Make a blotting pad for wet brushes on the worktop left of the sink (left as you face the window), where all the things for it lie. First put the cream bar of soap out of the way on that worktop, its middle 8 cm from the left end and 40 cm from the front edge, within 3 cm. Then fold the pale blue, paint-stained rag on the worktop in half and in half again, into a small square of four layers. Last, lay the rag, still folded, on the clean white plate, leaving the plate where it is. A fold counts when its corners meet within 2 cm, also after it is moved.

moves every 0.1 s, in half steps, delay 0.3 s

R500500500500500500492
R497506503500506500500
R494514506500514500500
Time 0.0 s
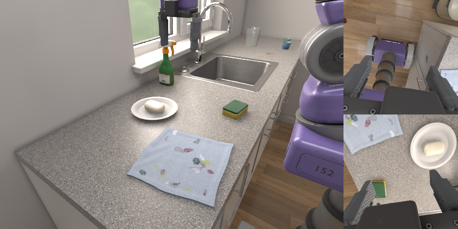C532 R505537407500600500417500556094e565450372 L550540259500600500417500556094e620461276

R486530514500530500500
R478546522500548500500
R472560526500560500500
R469566529499566502500
R470568532501568503500
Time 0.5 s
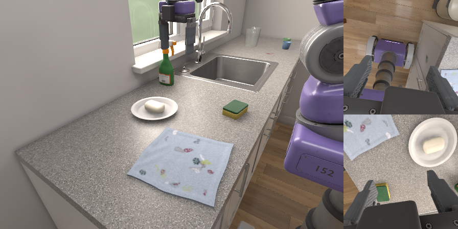C532 R503541409500600500428500569086e562451373 L550540259500600500417500556094e620461276

R470568532501568503500
R469568529499568502500
R469568529500570500500
R468568531502570501500
R468568531501568503500
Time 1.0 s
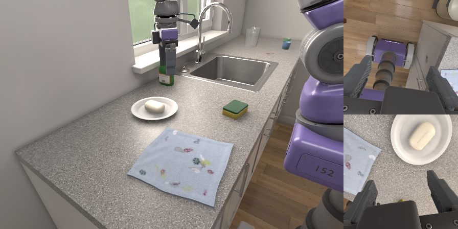C532 R494559417499600500481500598086e547459379 L550540259500600500417500556094e620461276

R470564530499566502500
R471560528499564502500
R478550522502552501500
R485534514502534501500
R491516507499518502500
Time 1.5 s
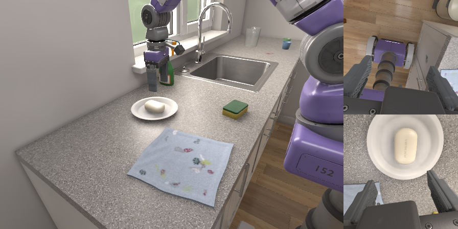C532 R486577425499600500543500590086e532471385 L550540259500600500417500556094e620461276

hold
hold
hold
R500502500
R499508502
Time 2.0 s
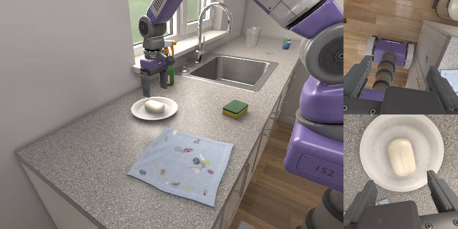C532 R483584428499600501562500578086e526478387 L550540259500600500417500556094e620461276

R496516505500496500500
R492528510500492500500
R491542514500490500500
R493550514500492500500
R493552513
R495550509502498501500
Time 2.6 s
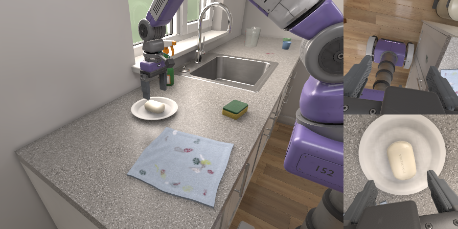C532 R482587429498600501560500580086e525481388 L550540259500600500417500556094e620461276

R497548503
R498536499
R500522500
hold
R500502500
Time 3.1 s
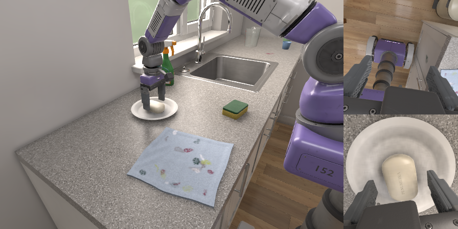C532 R481600432498600501557500582086e520491392 L550540259500600500417500556094e620461276

R500500500500500500463
hold
hold
hold
hold
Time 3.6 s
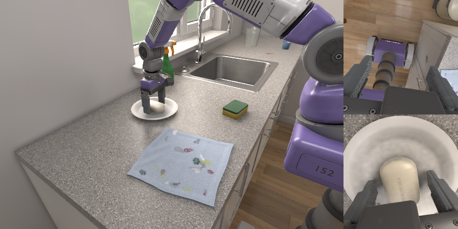C532 R481603432498600501557500582086e519492393 L550540259500600500417500556094e620461276

hold
R500498500
R500488500500500500494
R500474500
R497452497
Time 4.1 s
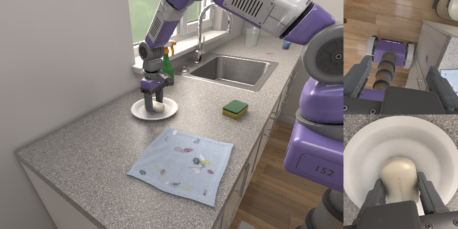C532 R481603432498600501557500582054e519492393 L550540259500600500417500556094e620461276

R492436487
R473436461
R455448434
R449464427
R455476435
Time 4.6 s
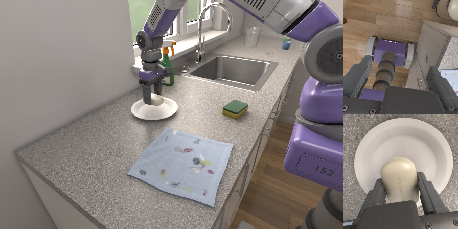C532 R478591428498600501557500582054e522485388 L550540259500600500417500556094e620461276

R469484455
R481490474
R491496488
hold
hold
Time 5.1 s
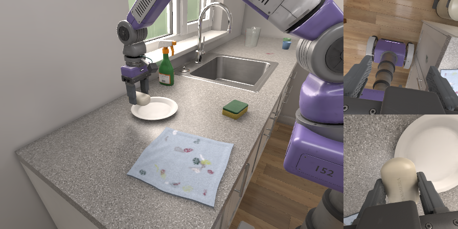C532 R469585414499600501557500582054e520482381 L549540259500600500417500556094e620461276

hold
R496500492
R489502483
R476504466
R466504452
R455506435e483514477
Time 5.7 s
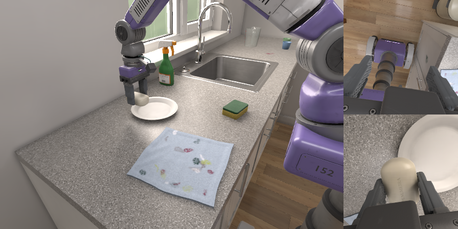C532 R468584413498600501557500582054e520482380 L550540259500600500417500556094e620461276

R449508423
R442508416
R441508416
R442510416
R442512416
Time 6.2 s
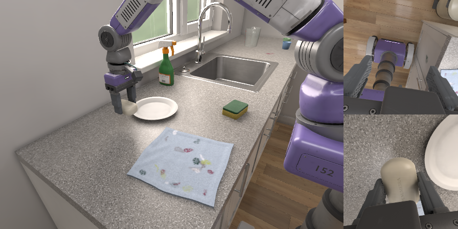C532 R458586399499600501557500582054e516485374 L550540259500600500417500556094e620461276

R442514418
R444518419
R445524421
R449528427
R462530444
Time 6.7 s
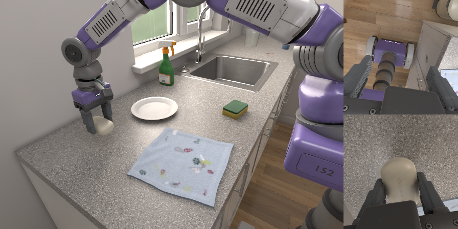C532 R442589376499600501557500582054e508496363 L550540259500600500417500556094e620461276

R473532461
R485536478
R491538488
R495532496
R498524499500500500520
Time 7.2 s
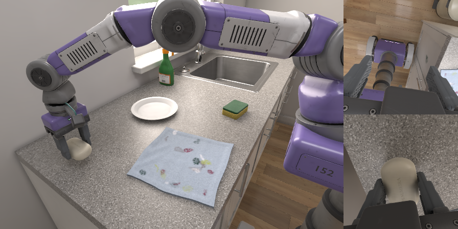C532 R431597359499600501557500582054e503514355 L549540259500600500417500556094e620461276

R500512500
hold
hold
hold
hold
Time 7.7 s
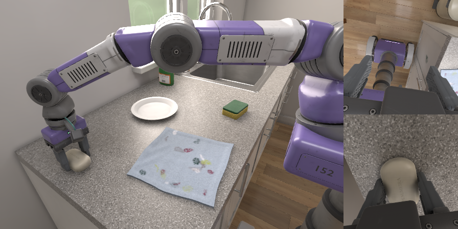C532 R430604357499600501557500582054e502522355 L549540259500600500417500556094e620461276

hold
R500490500
R502476501
R504454501
R508436501500502500460
R524434504500516500460
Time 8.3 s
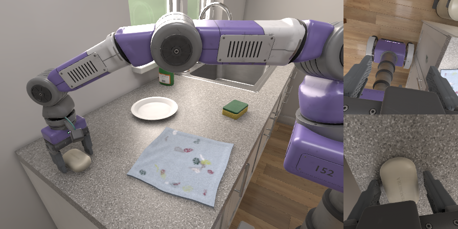C532 R430603357499600501557500582074e502521355 L549540259500600500417500556094e620461276

R544446509500532500460
R562462511498548499500
R574474513498560499500
R581480516498564499472
R585484517499564497500
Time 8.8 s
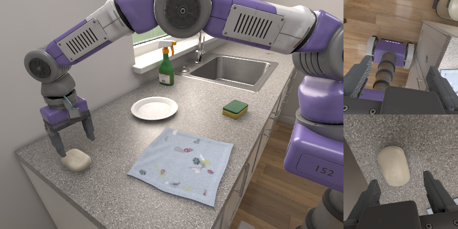C532 R435589358498600501566500575074e505503354 L549540259500600500417500556094e620461276

R585484517499566497500
R585486517501566498500
R585484517501564498500
R584484515499564497500
R579486515498562499500
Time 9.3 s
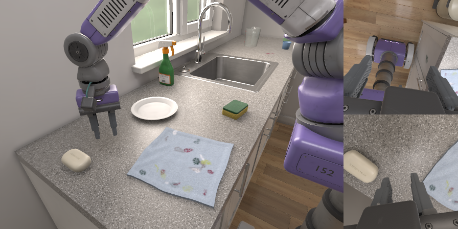C532 R458583363499600500598501520033e519477354 L550540259500600500417500556094e620461276

R571488514498554499500
R552490510501540498500
R532494505501526498500
R514498503
hold
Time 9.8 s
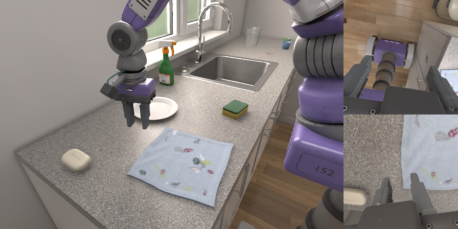C532 R477579367499600500595501470033e529467355 L550540259500600500417500556094e620461276

hold
R500500500500500500500
R500502500
R499510502
R501524504
R499544510
